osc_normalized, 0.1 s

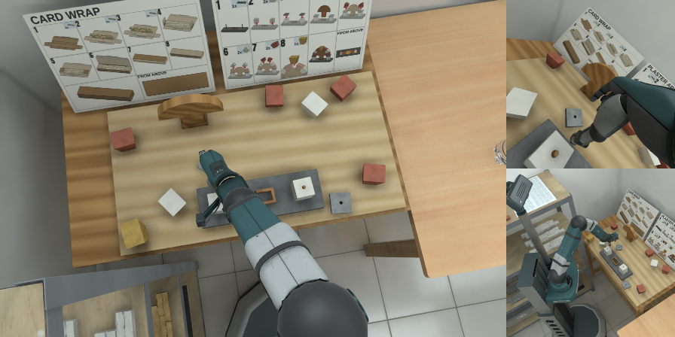R 423 459 137, 0 13 -99, 73 68 9, 52, tips 15 1 124, 15 92 125, 6 43 75. Base. Camera 270 297 1087, 21 7 -98, 35 -94 1

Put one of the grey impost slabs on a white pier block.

[0.049, 0.041, -0.066, -0.105, -0.106, 0.171, 0.03, -0.001, -0.027, -0.006, 0.000, 0.035, -0.006, 0.000, 0.000, 0.000, 0.000, 0.000, 0.000]
